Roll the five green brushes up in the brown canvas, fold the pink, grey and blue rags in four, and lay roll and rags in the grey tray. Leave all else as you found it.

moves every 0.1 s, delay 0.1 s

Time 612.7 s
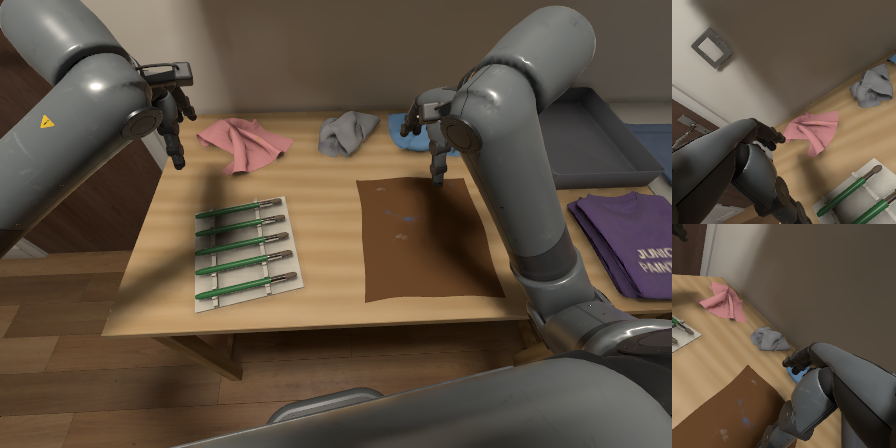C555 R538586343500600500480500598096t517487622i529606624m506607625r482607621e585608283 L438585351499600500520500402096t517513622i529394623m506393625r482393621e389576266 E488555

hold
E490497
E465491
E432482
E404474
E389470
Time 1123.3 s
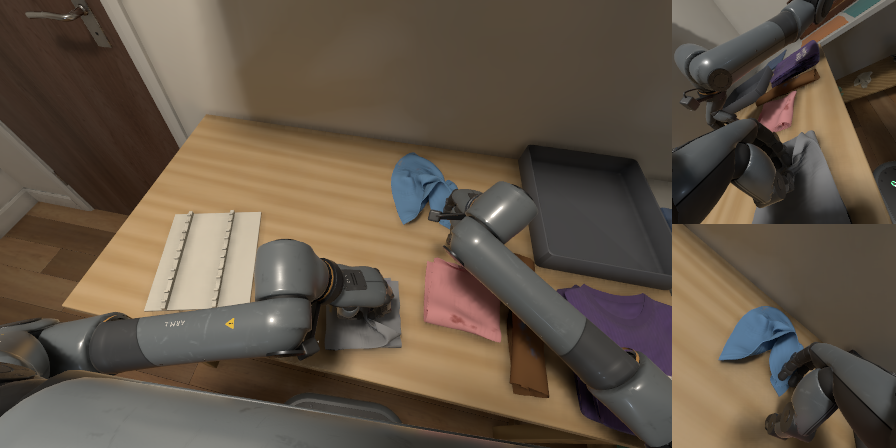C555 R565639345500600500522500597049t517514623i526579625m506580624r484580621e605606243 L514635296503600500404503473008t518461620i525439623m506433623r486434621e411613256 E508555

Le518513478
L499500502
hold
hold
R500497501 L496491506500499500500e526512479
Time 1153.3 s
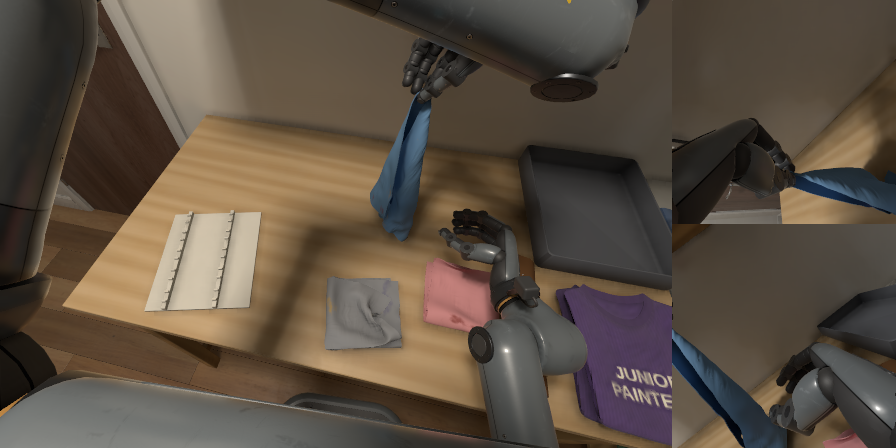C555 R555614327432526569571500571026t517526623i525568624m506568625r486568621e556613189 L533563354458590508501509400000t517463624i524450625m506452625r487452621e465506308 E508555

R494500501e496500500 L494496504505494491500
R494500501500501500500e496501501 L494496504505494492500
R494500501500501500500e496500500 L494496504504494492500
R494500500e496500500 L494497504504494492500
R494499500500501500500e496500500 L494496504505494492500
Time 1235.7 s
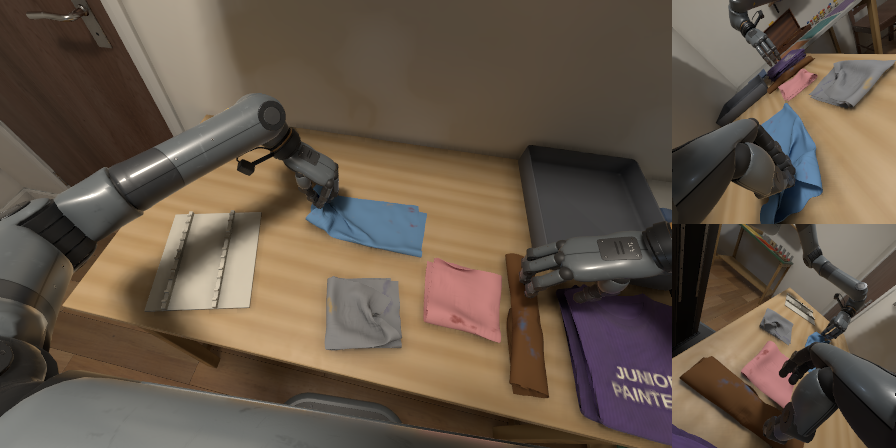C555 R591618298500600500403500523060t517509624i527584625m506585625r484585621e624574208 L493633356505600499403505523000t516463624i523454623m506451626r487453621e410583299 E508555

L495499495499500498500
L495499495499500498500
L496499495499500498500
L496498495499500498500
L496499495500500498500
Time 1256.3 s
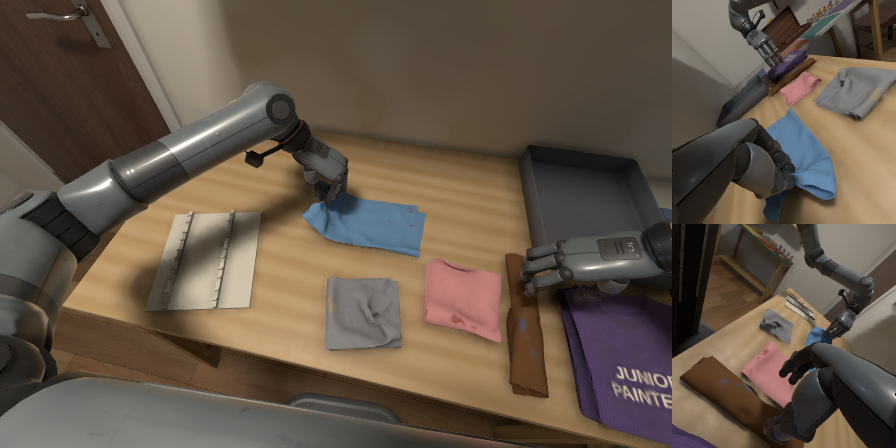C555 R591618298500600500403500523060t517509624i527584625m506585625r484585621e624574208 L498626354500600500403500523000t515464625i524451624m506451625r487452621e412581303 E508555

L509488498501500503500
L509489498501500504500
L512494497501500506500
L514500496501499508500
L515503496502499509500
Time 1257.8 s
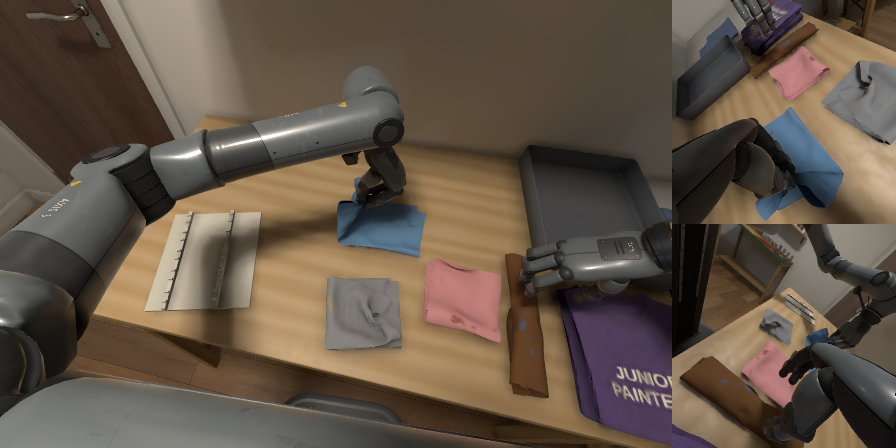C555 R591618298501600500403501523060t517509624i527584625m506585625r484585621e624574208 L519625350457590508412456517000t515464625i524451624m506451625r487452621e441574316 E508555

L514506496501499507500
L514506497501499506500
L514506497501499505500
L514506497502500505500
L513506497502500506500
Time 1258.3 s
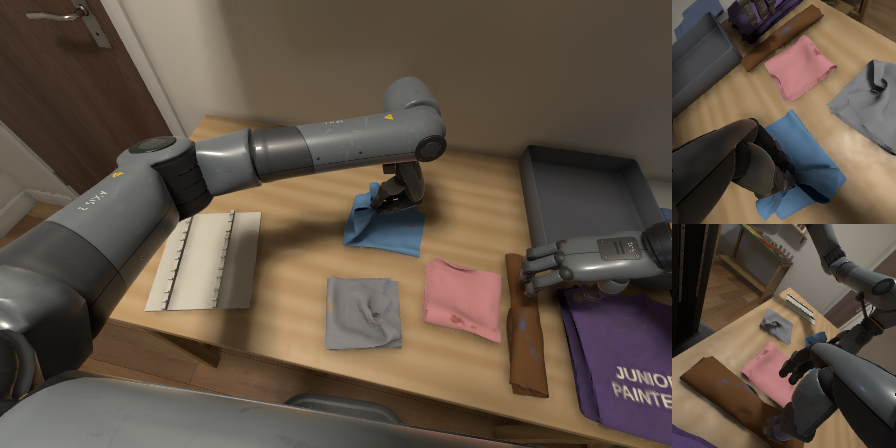C555 R591618298501600500403501523060t517509624i527584625m506585625r484585621e624574208 L527628348446583509418445515000t516464625i524451624m506451625r487452621e453573317 E508555

L513506497501499506500
L514505496501499506500
L514506496501500506500
L513506497501500505500
L513506497501499505500
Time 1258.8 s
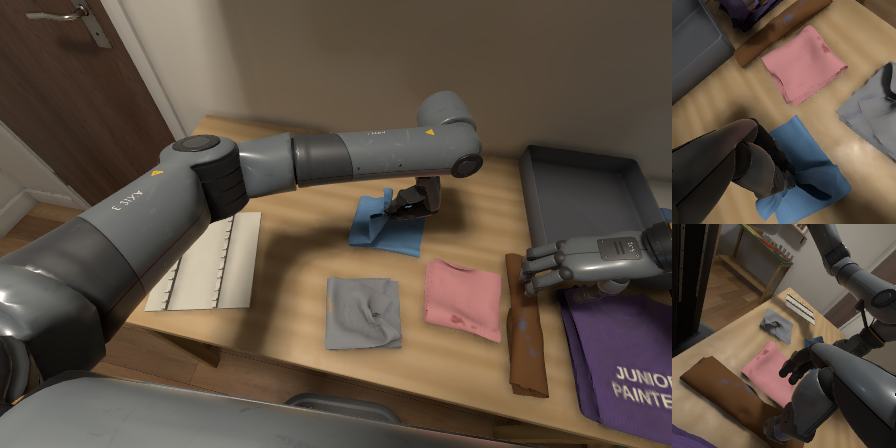C555 R591618298501600500403500523060t517509624i527584625m506585625r484585621e624574208 L534631346436576510425435513000t516464625i524451624m506451625r487452621e466571316 E508555

L512506497501499505500
L508503498501500503500
L503501499501500501500
hold
hold
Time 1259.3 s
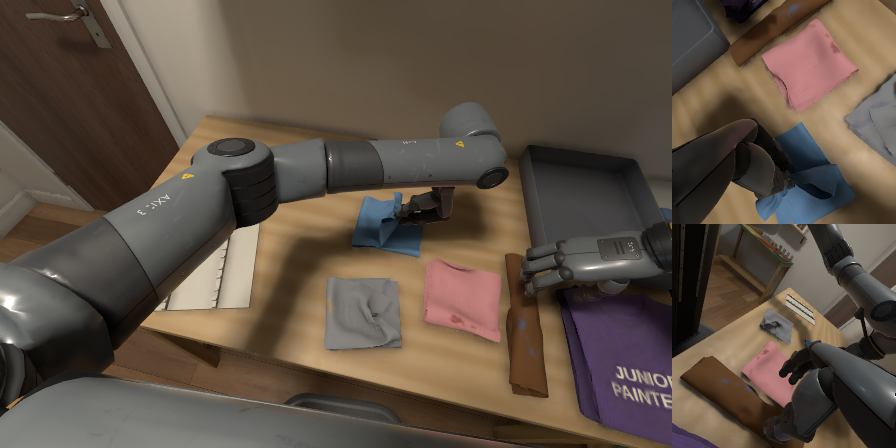C555 R591618298500600500403500523060t517509624i527584625m506585625r484585621e624574208 L538633345431572511429430511000t516464625i524451624m506451625r487452621e473571314 E508555

hold
L502502499501500502500
L505504498502500505500
L507504498502499506500
L507504498502499505500
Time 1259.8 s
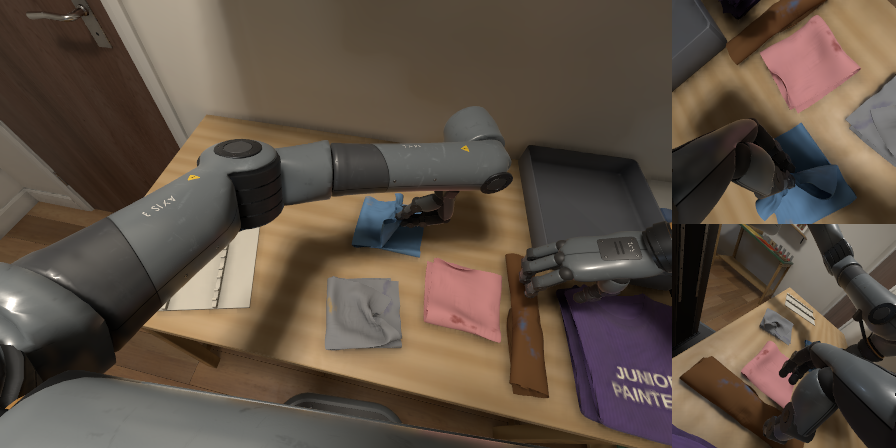C555 R591618298500600500403500523060t517509624i527584625m506585625r484585621e624574208 L539634345428568512432427510000t516464625i524451624m506451625r487452621e478570312 E508555

L507505498502500505500e517493493
L506504498503500505500e517491494
L506504498503499505500e518494492
L506505498502499505500e520496489
L507505498502500505500e521496487
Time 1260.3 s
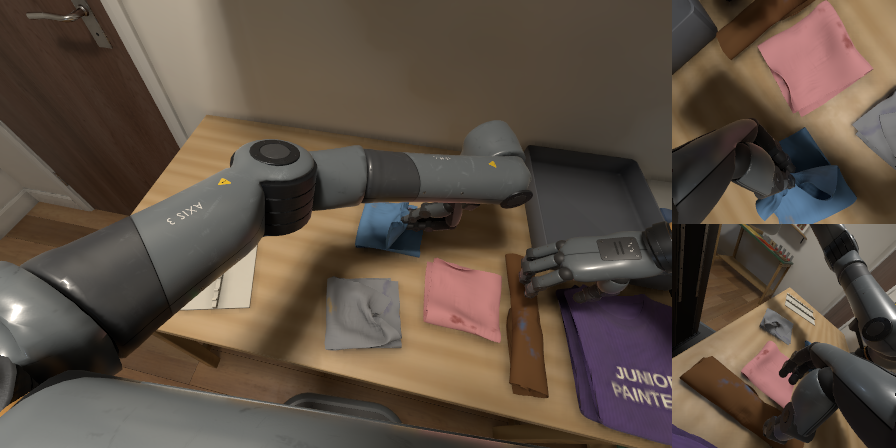C555 R591618298501600500403500523060t517509624i527584625m506585625r484585621e624574208 L543636344421560513440420505000t516464625i524451624m506451625r487452621e488567307 E508555

L506504499502500505500e520496485
L504502499
L501500500501500500500
hold
L499500500500500500500
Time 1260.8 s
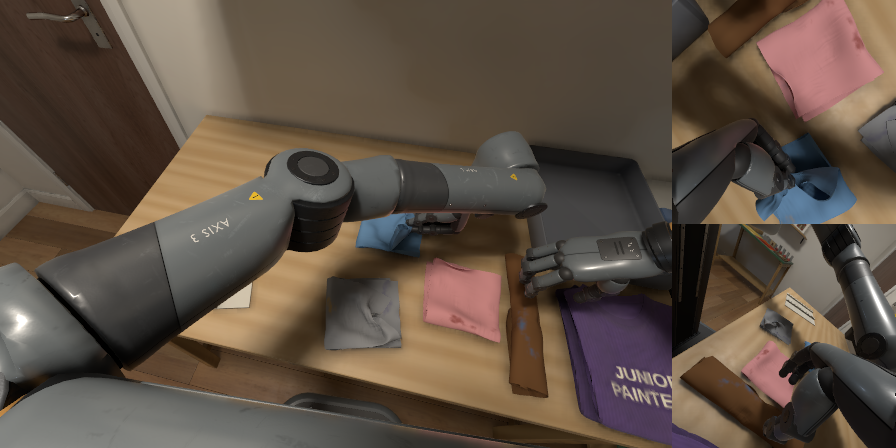C555 R591618298500600500403500523060t517509624i527584625m506585625r484585621e624574208 L544637344418556515444417503000t516464625i524451624m506451625r487452621e493567304 E508555

hold
hold
hold
L500500500
Lt503485495i500505498m500502498r500496500
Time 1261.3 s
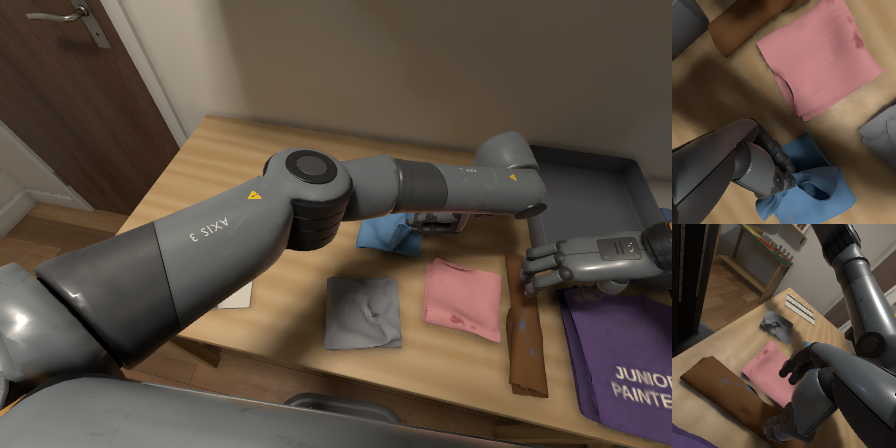C555 R591618298500600500403500523060t517509624i527584625m506585625r484585621e624574208 L544637344418556515444417503000t516464625i524451624m506451625r487452621e494567304 E508555

Lt502497498i501492501m500492500r499490500
Lt501505499i501492499m500488499r499487501
Lt501508499i501487500m500487499r499492499
Li501489500r499492500
Lt500504500i501493500m500496500
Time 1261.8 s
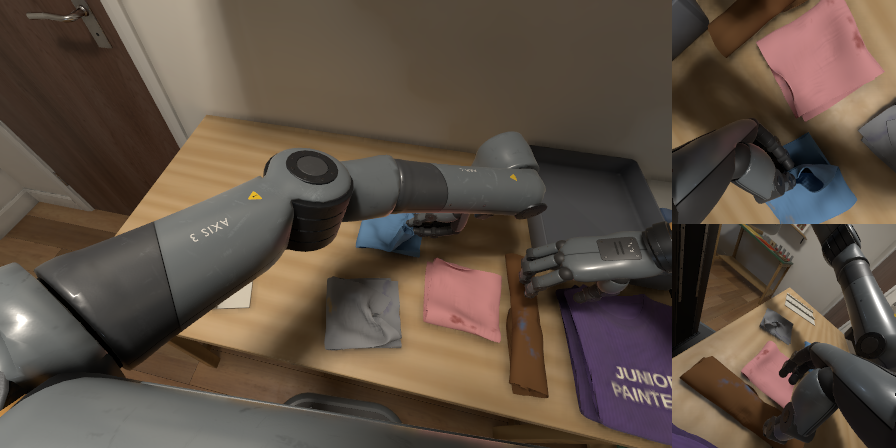C555 R591618298500600500403500523060t517509624i527584625m506585625r484585621e624574208 L544637344418556515444417503013t517468623i525440624m506438624r486441621e494567304 E508555

Li500498500
Lr500499500
L500500500e501494501
Li500501500
L501500500
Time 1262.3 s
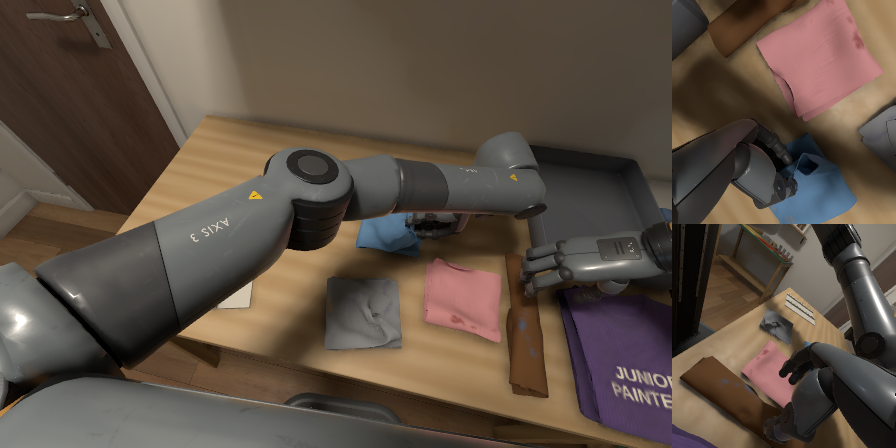C555 R591618298500600500403500523060t517509624i527584625m506585625r484585621e624574208 L545637344418555515444417503018t517471623i525436624m506436624r486436621e494565304 E508555

hold
hold
hold
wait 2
L501500499
hold
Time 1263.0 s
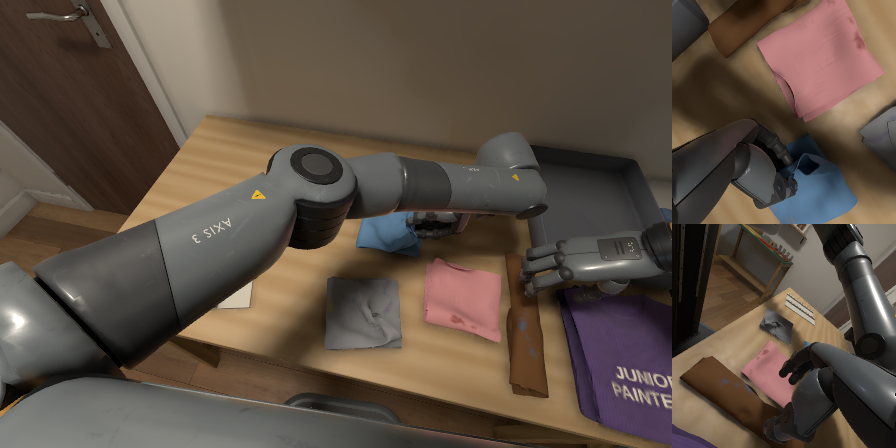C555 R591618298500600500403500523060t517509624i527584625m506585625r484585621e624574208 L545637344418556515444417503018t517471623i525437624m506436624r486436621e495565303 E508555

L502500499
L503500499500500499500
L503500499
L503500500501500499500
L504500499
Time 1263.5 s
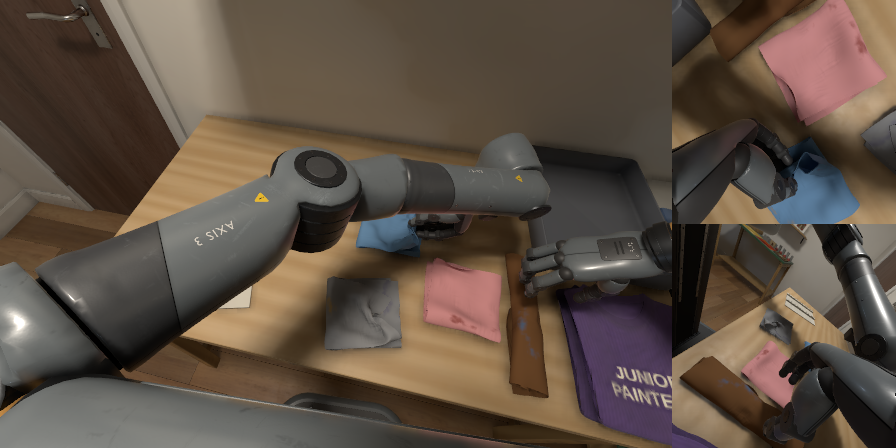C555 R591618298500600500403500523060t517509624i527584625m506585625r484585621e624574208 L547637343419557515443418503018t517471623i525437624m506436624r486436621e496565302 E508555

L504500498500500499500
L503500499500500499500
L503500499
L503500499500500499500
L503500499
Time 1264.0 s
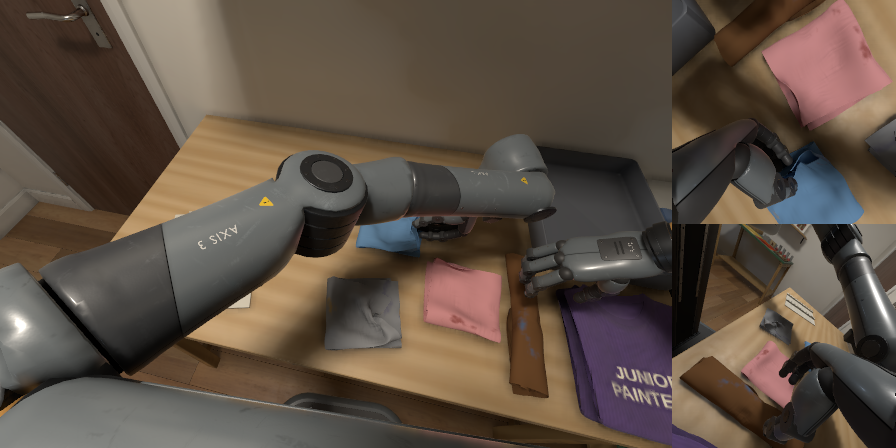C555 R591618298500600500403500523060t517509624i527584625m506585625r484585621e624574208 L549638343420558515442419503018t517471623i525437624m506436624r486436621e497566301 E508555

L503500499500500499500
L504499498501500498500
L505499498501500498500
L504499498500500498500
hold
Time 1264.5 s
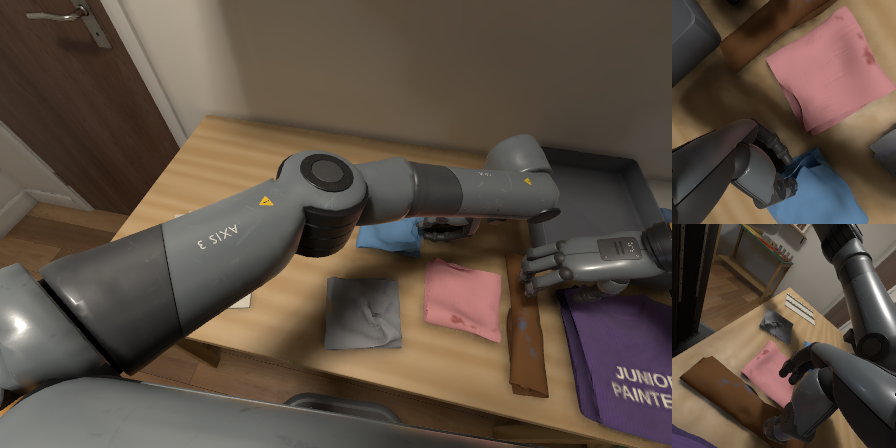C555 R591618298500600500403500523060t517509624i527584625m506585625r484585621e624574208 L551637342422560515440420502018t517471623i525437624m506436624r486436621e497565301 E508555

L501500500
hold
hold
hold
L500491499501500497500e488489514
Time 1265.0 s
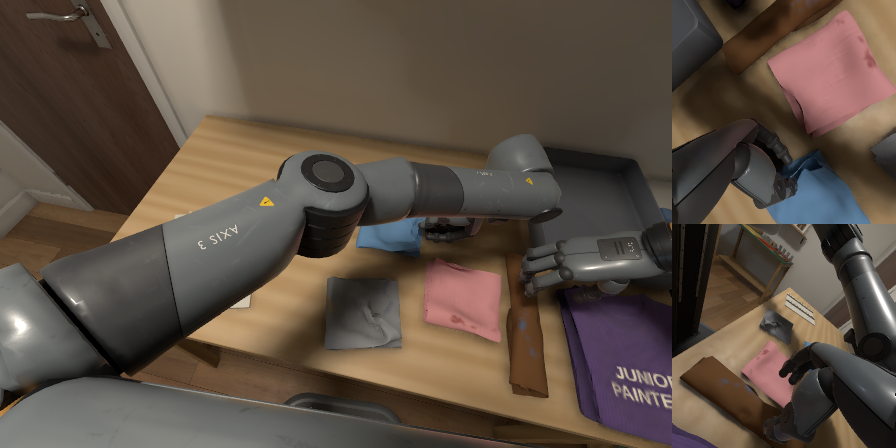C555 R591618298500600500403500523060t517509624i527584625m506585625r484585621e624574208 L551637342422560515439421502018t517471623i525437624m506436624r486436621e498565301 E508555

L499483497501499494500e478480525
L498481497500499493500e476481523
L498482496500500493500
L499481496500500494500
L498481497500499494500
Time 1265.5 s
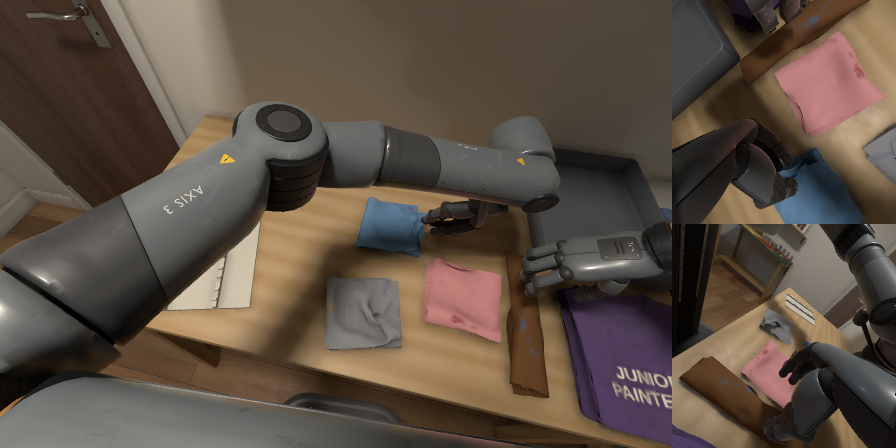C555 R591618298500600500403500523060t517509624i527584625m506585625r484585621e624574208 L551628340429569516430428501018t517470623i525437624m506436624r486436621e486556312 E508555

L491484499499498491500
L484486501499497489500
L480487501499496488500
L479488501498496488500e454504511
L480488501498496488500e457505508
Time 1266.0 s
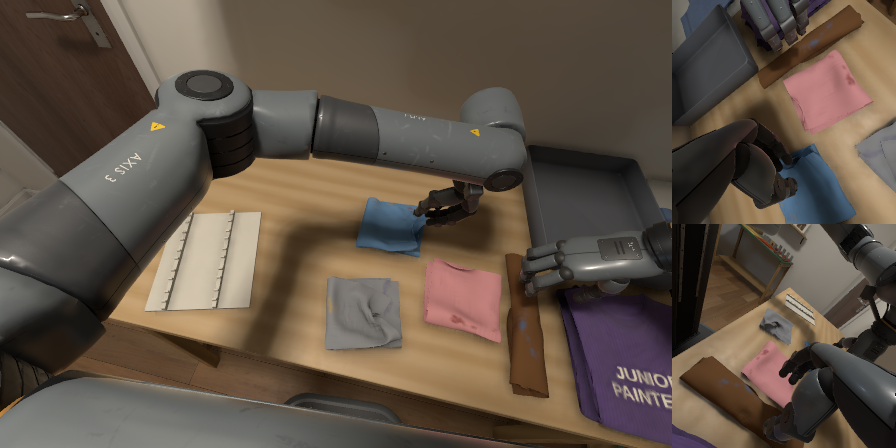C555 R591618298500600500403500523060t517509624i527584625m506585625r484585621e624574208 L544621339444582511417444498018t517470623i525437624m506436624r486436621e464555320 E508555

L480488500499496488500
L480488500499496488500
L480487501498496488500
L479488501498496489500
L479489501499496489500
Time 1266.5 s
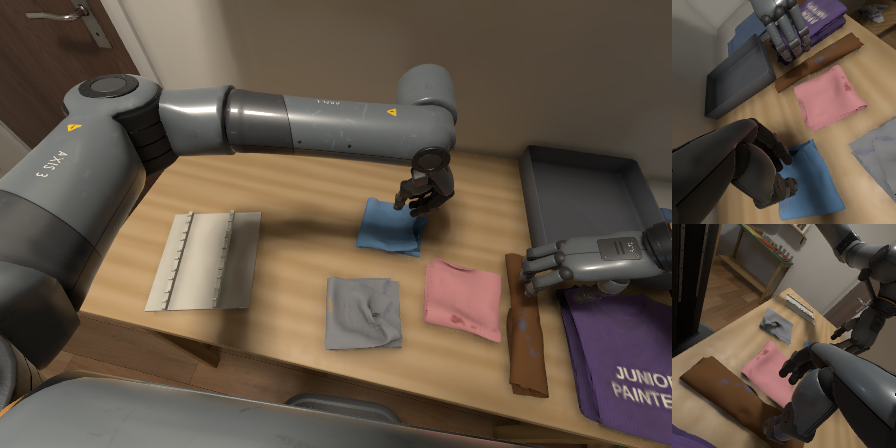C555 R591618298500600500403500523060t517509624i527584625m506585625r484585621e624574208 L533614339464593506407465492018t517470623i525437624m506436624r486436621e440556321 E508555

L480489500499496488500
L482489500499496489500
L489493500499498494500
L496498500
hold
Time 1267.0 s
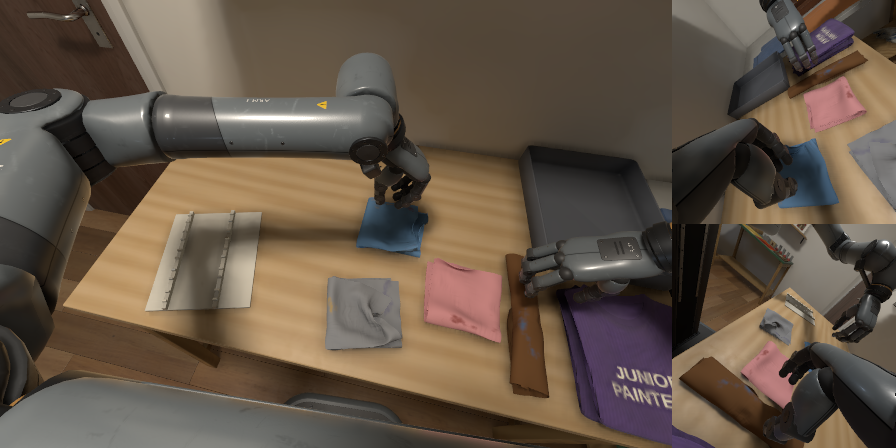C555 R591618298501600500403500523060t517509624i527584625m506585625r484585621e624574208 L527610339479598503403479488018t517470623i525437624m506436624r486436621e427557317 E508555

L501500501500500500500
hold
R499500500500498500500t500501500i500498500m500497500r500497500 L498500500500499500500
R495501500500492500500t500504500i500496500m500496500r500496500 L489500501500497499500
R492502499500487500500i500497500 L479500502499494497500
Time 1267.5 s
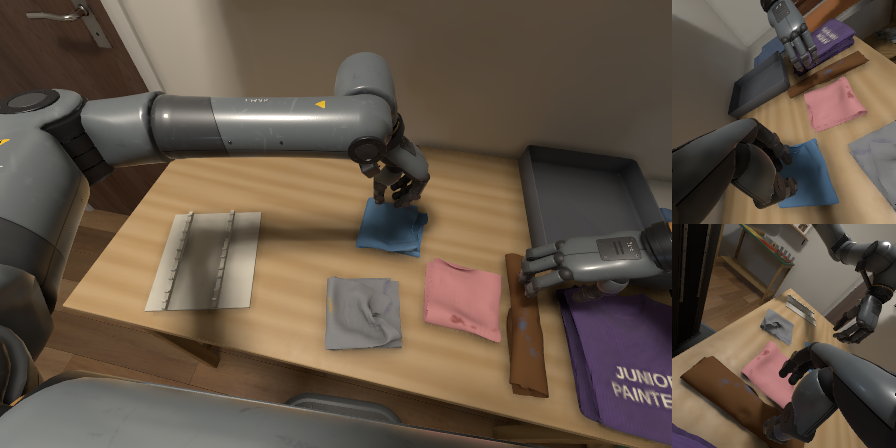C555 R590618298500600500402500518057t517510624i527583625m506583625r484583621e624574209 L525610340479598503403480486018t517470623i525437624m506436624r486436621e424558316 E508555

R489503499500484499500t500501500i500499500m500499500 L475499502499492497500e474497489
R488503500500483499500t500505499i500497499m500498499 L474499502500492497500e475495488
R489502500500483500500t500500499i500499500m500499500 L475499502500492497500
R490502499500483500500t500505500i500497500m500498500 L475499502499492497500
R490503499500483499500t500498500i500501500m500501500 L475499502499493497500
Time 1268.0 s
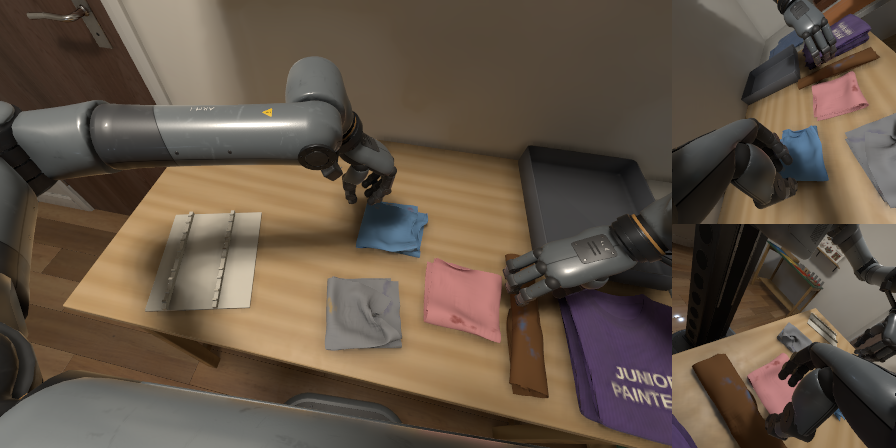C555 R584620297501600501401501486050t517514623i527580625m506580625r484581621e627574218 L511610340485599499405486471018t517470623i525437624m506436624r486436621e409556309 E508555

R489503500500483499500t500499500 L474499502500493498500
R489503500499483500500 L475499503500492498500
R489503500499483500500 L475500502499492497500
R489503500500483500500 L475499502499493497500
R489502499500484500500 L475499502500492497500
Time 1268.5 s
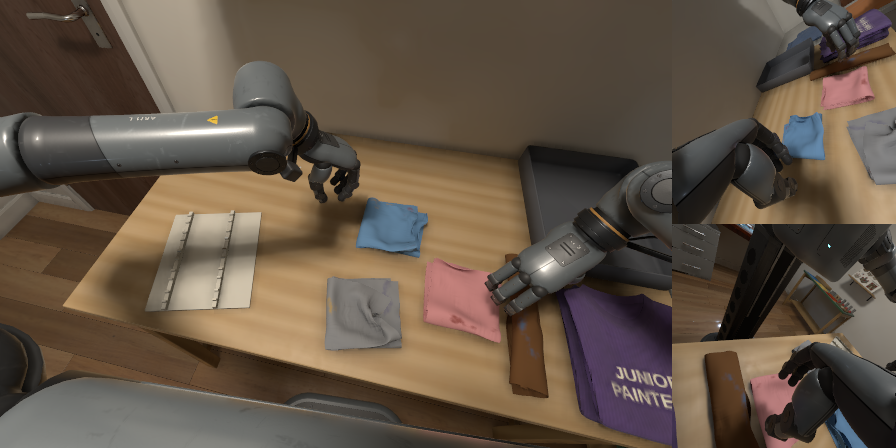C555 R578622297502600501411502455052t517513623i527580624m506581624r484581621e627576229 L497609341491600497410490458018t517470623i525437624m506436624r486436621e397554299 E508555

R488504498500484500500 L475500501500491498500
R488507498501484499500 L475501500501491499500
R488508499501484499500 L474501500501491499500
R487508499500484500500e498502517 L475501500501491498500
R487508498500484500500e500494519 L475501500501491498500
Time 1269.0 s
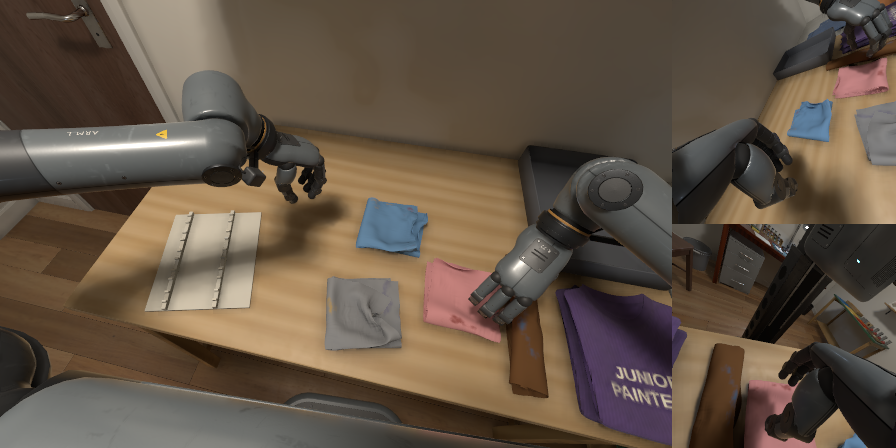C555 R572625296502600502429503429052t517513623i527581624m506581624r484581621e625579238 L483610342495600497418495443018t517470623i525437624m506436624r486436621e387548287 E508555

R488508498501484499500e501492518 L474501500501491499500
R488508499501484500500e499495518 L474501500501491499500
R488507499500484500500e496501517 L475501500501491499500
R488507498500484500500e495502517 L475501500501490499500
R487508498501484500500e496498518 L475501500501490498500
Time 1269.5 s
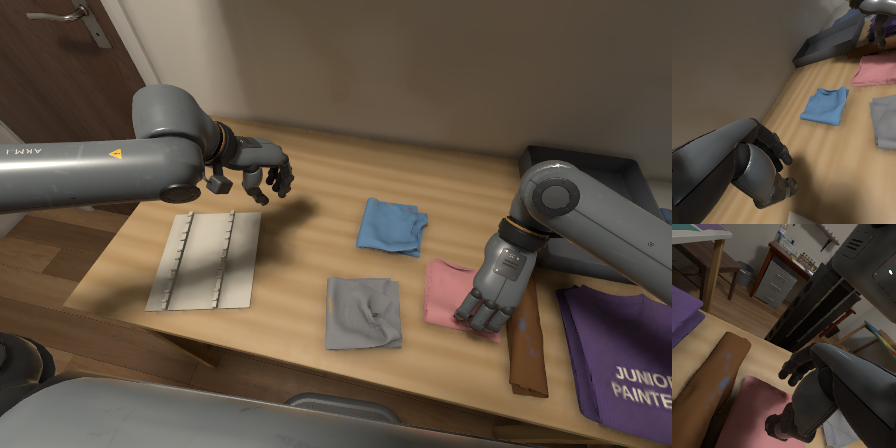C555 R565630296502600503454504411052t517513623i527581624m506581624r484581621e624577248 L469610342498600499430498429018t517470623i525437624m506436624r486436621e382540274 E508555

R487508499501484500500e496496519 L475501500501491498500
R489507499501485499500e496497517 L476501500501492499500
R493504499500491499500e497499511 L485501499501495500500
R497501499500497500500e499499504
hold
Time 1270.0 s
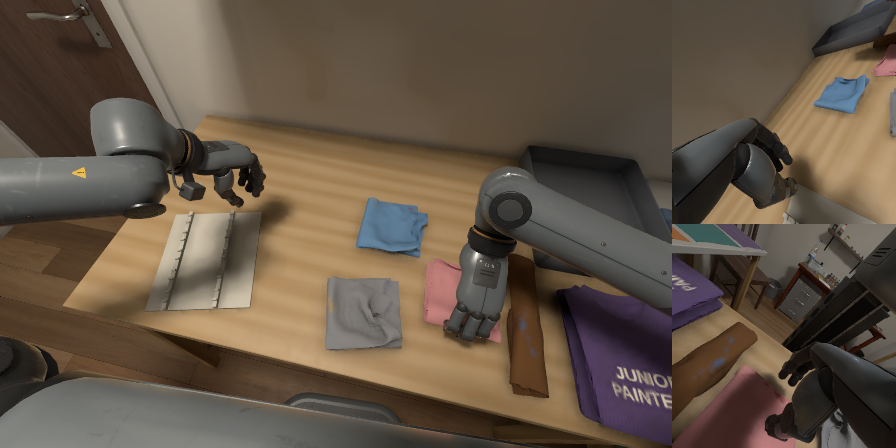C555 R561632295502600504474505404052t517513623i527581624m506581624r484581621e623576255 L460610341500600500438500421018t517470623i525437624m506436624r486436621e381533266 E508555

hold
R501505500
R501509499
R501510498
R501511498
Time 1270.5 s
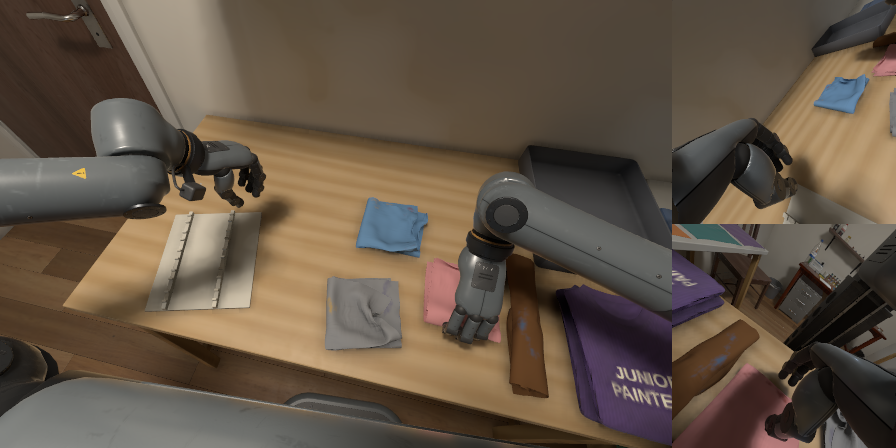C555 R561636295502600504474505404052t517513623i527581624m506581624r484581621e622577254 L460610341500600500438500421018t517470623i525437624m506436624r486436621e381534267 E508555

R501511498
R501510498
hold
R500501499
hold
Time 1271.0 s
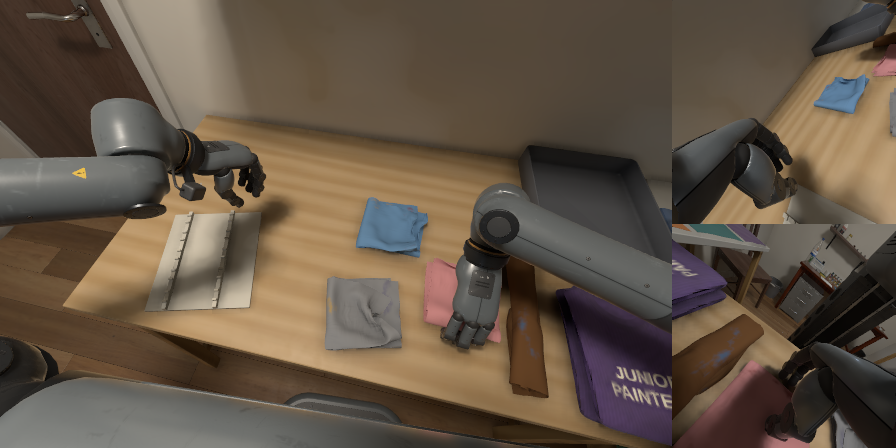C555 R561640294502600504474505404052t517513623i527581624m506581624r484581621e622578253 L460610341500600500438500421018t517470623i525437624m506436624r486436621e381534267 E508555

R500500500
hold
R500501500
R500502500
R500502500
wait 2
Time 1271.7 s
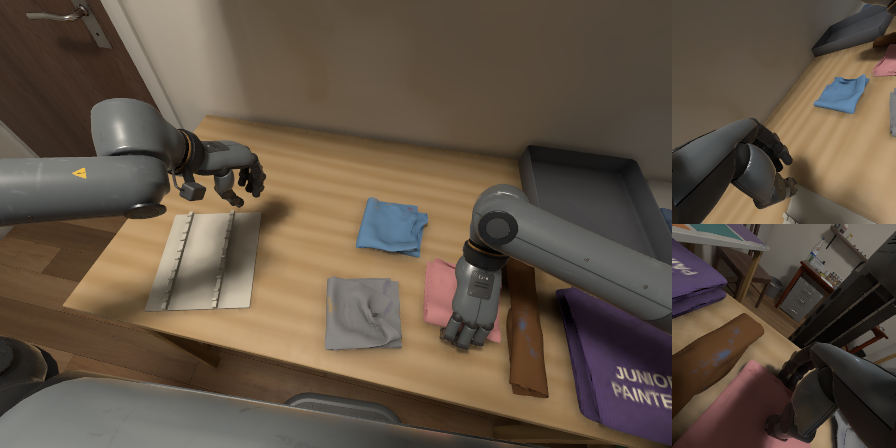C555 R561640294502600504474505404052t517513623i527581624m506581624r484581621e622579253 L460610341500600500438500421018t517470623i525437624m506436624r486436621e381534267 E508555

R500501500
R500503500
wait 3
R500501500
R500503500
hold
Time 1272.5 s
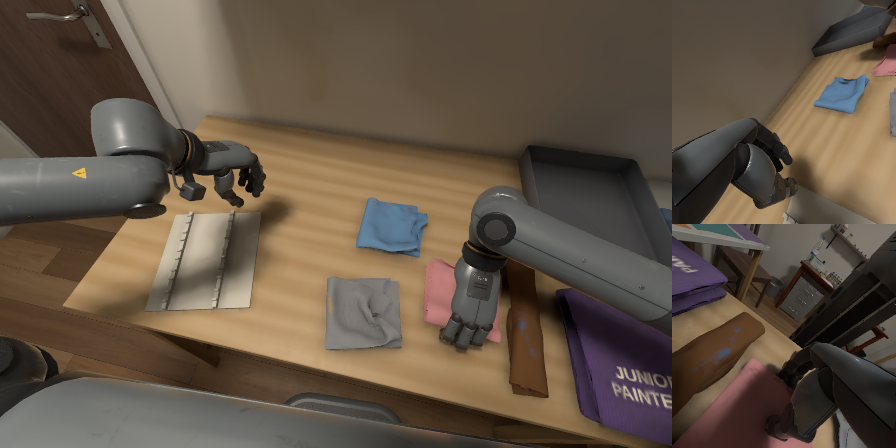C555 R561641294502600504474505404051t517513623i527580624m506581624r484581621e622579253 L460610342500600500438500421018t517470623i525437624m506436624r486436621e381534267 E508555

hold
R500503500i500501501m500500501
R500504500
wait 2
Rt500505500i500495500m500495500r500495500
hold
R501504501t500505500m500495500r500495500
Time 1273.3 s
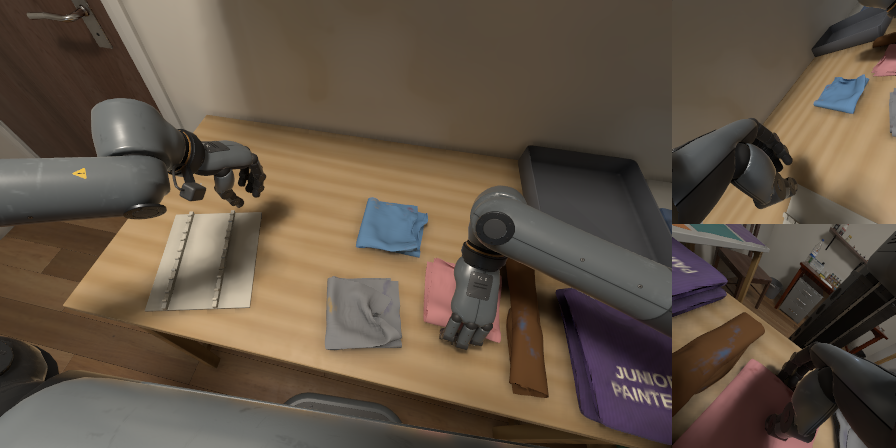C555 R561641294502600503474504404046t517515623i526579625m506577625r485578621e622579254 L460610342500600500438500421018t517470623i525437624m506436624r486436621e381534267 E508555

Rt500504500i500495500m500495500r500495500
Rt500504500m500495500r500495500
Rt500504500m500495500r500495500
Rt500504500m500495500r500495500
Rt500504500m500495500r500495500
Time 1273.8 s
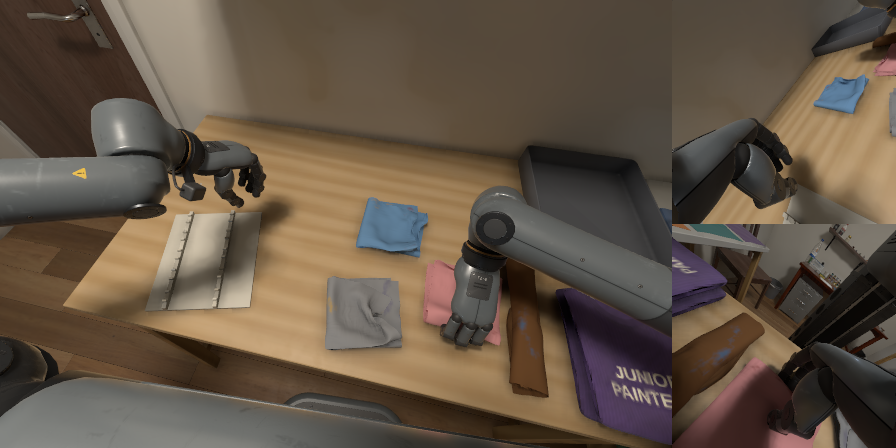C555 R561641294502600503474504404038t516520624i526579625m506570625r485570621e622579254 L460610342500600501438500421018t517470623i525437624m506436624r486436621e381534267 E508555

Rt500504500m500495500r500495500
Rt500504500i500499500m500495500r500495500
Rt500505500m500495500r500495500
Rt500505500m500495500r500495500
Rt500505500i500499500m500495500r500495500
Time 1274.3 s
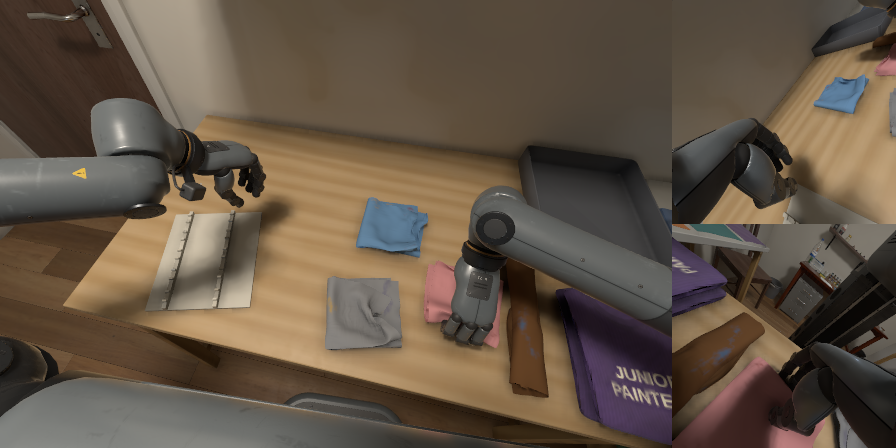C555 R561641294502600504474504404030t516524624i527580625m506562625r486563621e622579254 L460610342500600501438500421018t517470623i525437624m506436624r486436621e381534267 E508555

Rt500505500m500495500r500495500
Rt501506500i500499500m500494500r500495500
Rt501506500m500494500r500494500
Rt501507500i500499500m500494500r500494500
Rt500507500m500494500r501494500
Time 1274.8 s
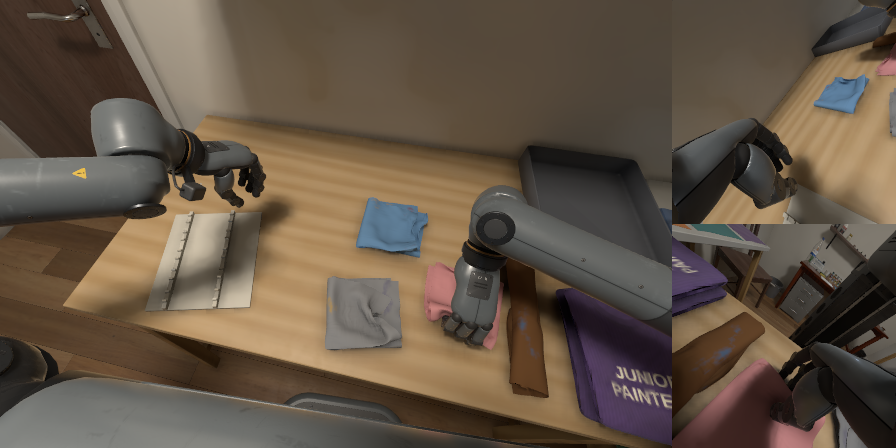C555 R561641294502600504474505404023t517528624i527581625m506555625r487555621e622579254 L460610342500600500438500421018t517470623i525437624m506436624r486436621e381534267 E508555

Rt500503499i500499500m500494499r501494500
Rt500506499m500498499r500501500
Rt501513497i500495500m500496498r499508499
Rt502519495i499491499m500495497
Rt502522493i499489499m500493497
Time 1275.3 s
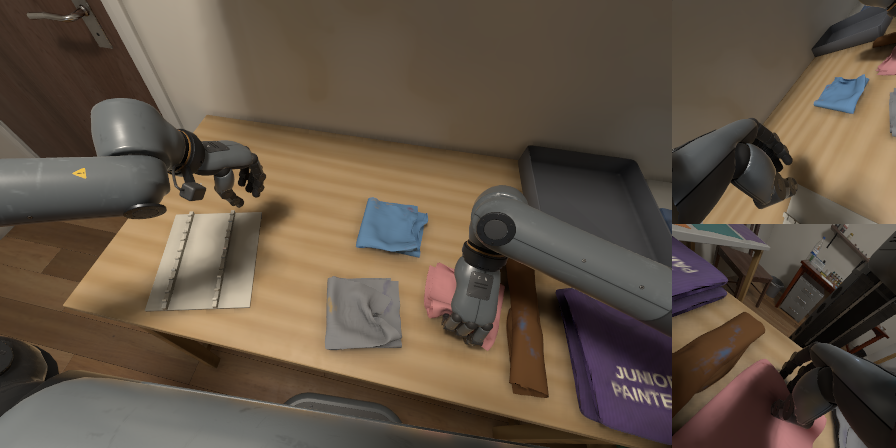C555 R561641294502600505474505404015t517534624i526578625m506553626r487557621e622579254 L460610342500600500438500421018t517470623i525437624m506436624r486436621e381534267 E508555

hold
Ri500495499m500491496r500500501
R500504499t501516494r500499500
hold
R501504500r500499500
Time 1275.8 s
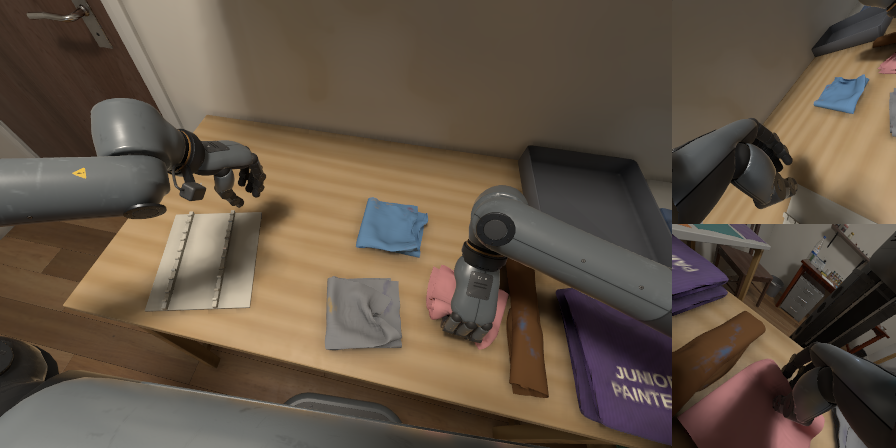C555 R561641295502600505474505404007t518538623i526570624m506553626r486558621e622579254 L460610342500600500438500421018t517470623i525437624m506436624r486436621e381534267 E508555

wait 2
R501504500
hold
R501504500
R501504501
Rt501515495
hold
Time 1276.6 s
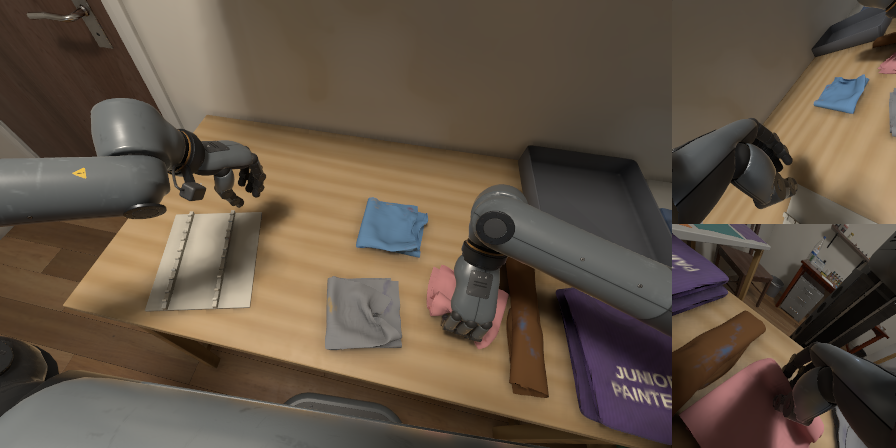C555 R561641295502600505474505404006t518539623i526571624m506554626r486558621e622579254 L460610342500600500438500421018t517470623i525437624m506436624r486436621e381534267 E508555

hold
R501504501i500497500m500490496
hold
Rr500499500
R502504501t500514495
Rm500489496
Ri500496499
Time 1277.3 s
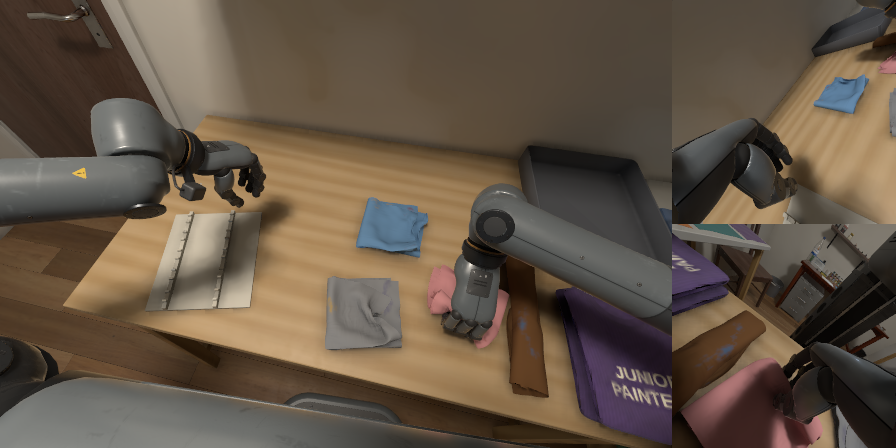C555 R562641296502600505474505404005t518540623i526570624m506553626r487557621e622579254 L460610342500600501438500421018t517470623i525437624m506436624r486436621e381534267 E508555

R501504501t500514495
hold
Rt500515494
R501504501r500499500
R501504502
hold
hold
R501504501
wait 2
R501502501
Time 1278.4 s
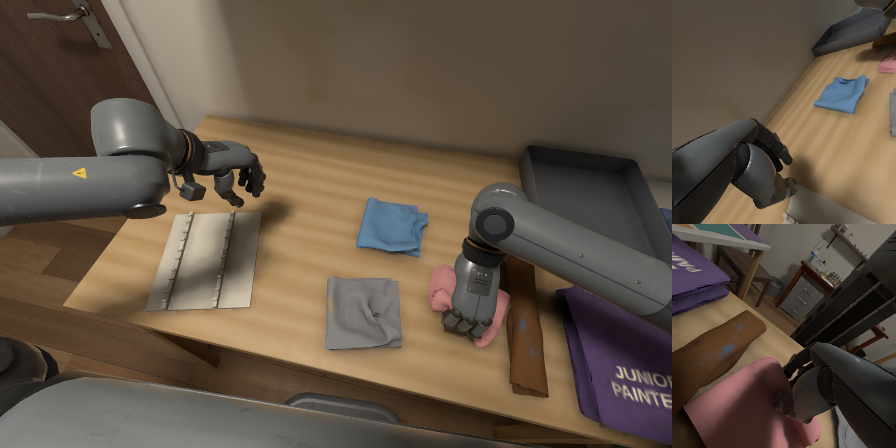C555 R562641296502600505474505404004t518541623i526570624m506553626r487556621e621579255 L460610342500600501438500421018t517470623i525437624m506436624r486436621e381534267 E508555

R501499501
R501496501
R501494501t500514495m500489495
R500493501
R500493501 L500500500
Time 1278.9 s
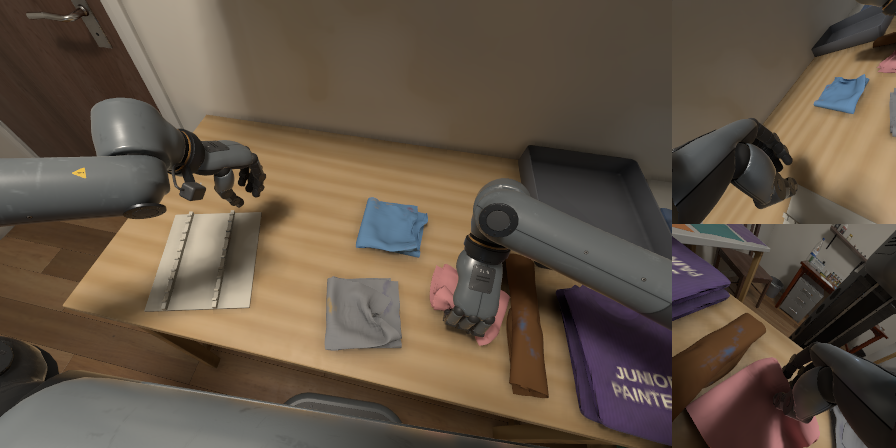C555 R562639296502600505474505404003t519541623i526570624m506553627r487556621e622578255 L460610341500600500438500421018t517470623i525437624m506436624r486436621e381534267 E508555

R500493502
R500493502i500496500
R501493502t500514495e502494502
R501493502i500496499e502490505
R500493502i500495499r500499500e502490505
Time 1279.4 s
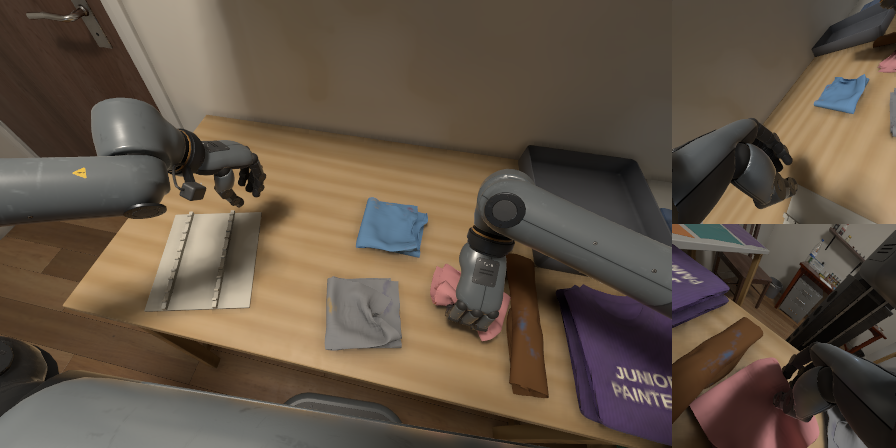C555 R562635297502600505474505404003t519542623i526570624m506553627r487556621e622575256 L460610342500600500438500421018t517470623i525437624m506436624r486436621e381534267 E508555

R500493502t500515494e502491504
R501493502e501493503
R501492502r500499500
R500493502
R500494502
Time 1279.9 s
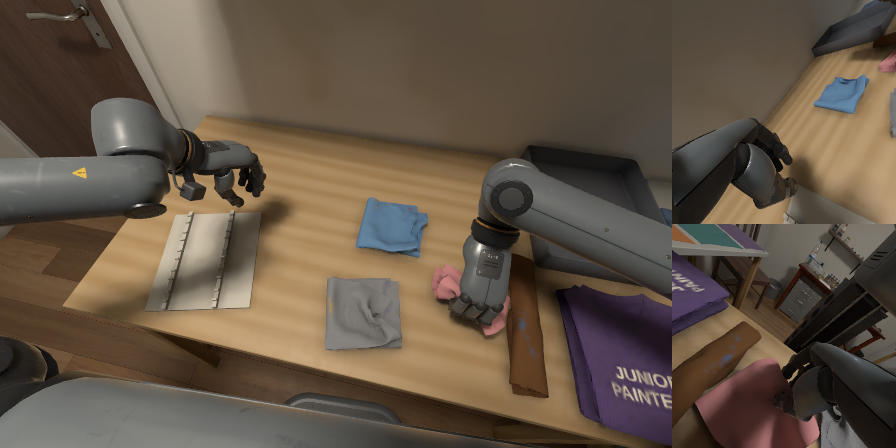C555 R562631299502600505474505404003t519542623i526569624m506553627r487555621e623572257 L460610342500600500438500421018t517470623i525437624m506436624r486436621e381534267 E508555

R500496502
hold
hold
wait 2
R501493503500501500500
R502486507500502500500
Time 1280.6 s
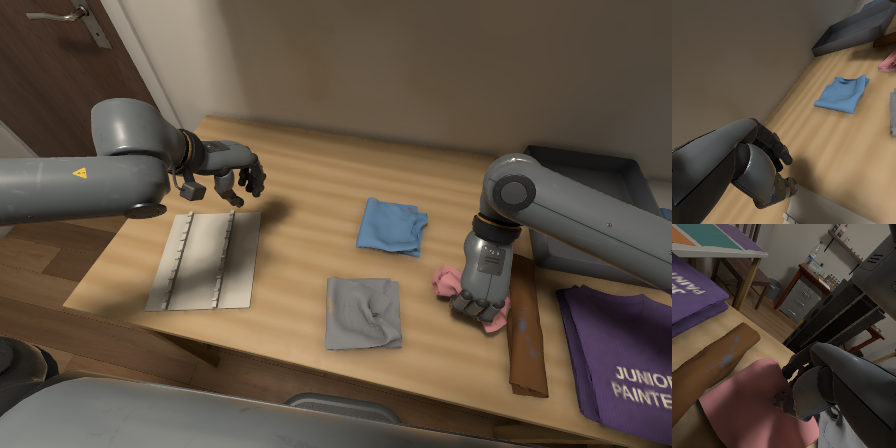C555 R562629299502600504474505404003t519542623i526569624m506553627r487555621e623571258 L460610342500600500438500421018t517470623i525437624m506436624r486436621e381534267 E508555

R502484509500502500500
R502485508500503500500e501489505
R502485508e503481506
R502485508500502500500
R502485508500503500500
